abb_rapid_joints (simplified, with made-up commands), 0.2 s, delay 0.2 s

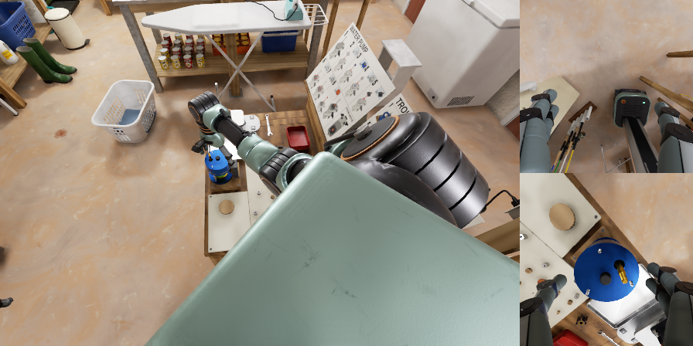R joints 28 14 65 13 -93 -13, 559 -359 967, 0 0 -100, 99 11 0, 109, tips 0 -64 146, 12 62 147, -12 62 147. L joints 30 15 84 14 -114 88, 552 337 1086, 0 0 -100, 0 -100 0, 126, tips 0 75 145, 12 -74 147, -12 -74 147. Torso joints 926. Base. Head -50 57. Camera 100 -54 1674, 35 -42 -84, -76 -64 0
T_ROB_R: MoveAbsJ [27.7,14.5,65.0,12.6,-93.0,-12.7], v10, fine, tool0;
T_ROB_R: g_MoveTo 109.0;
T_ROB_R: Set_thumb [0.0,-63.7,145.8];
T_ROB_R: Set_index [11.5,62.5,146.8];
T_ROB_R: Set_middle [-11.5,62.3,146.8];
T_ROB_L: MoveAbsJ [29.5,15.0,84.2,14.4,-113.8,88.4], v10, fine, tool0;
T_ROB_L: g_MoveTo 126.1;
T_ROB_L: Set_thumb [0.0,75.1,145.4];
T_ROB_L: Set_index [11.5,-74.1,146.5];
T_ROB_L: Set_middle [-11.5,-74.1,146.5];
Set_torso [926.1];
Set_base [0.0,0.0,0.0];
Set_head [-49.9,56.9];

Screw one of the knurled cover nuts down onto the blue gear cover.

T_ROB_R: MoveAbsJ [23.9,18.2,80.2,17.0,-104.4,-9.8], v400, fine, tool0;
T_ROB_R: g_MoveTo 84.5;
T_ROB_R: Set_thumb [0.0,-54.5,146.0];
T_ROB_R: Set_index [11.5,45.1,146.8];
T_ROB_R: Set_middle [-11.5,45.9,146.8];
T_ROB_L: MoveAbsJ [29.4,15.0,84.4,14.4,-113.9,88.5], v10, fine, tool0;
Set_base [-0.1,0.0,0.0];
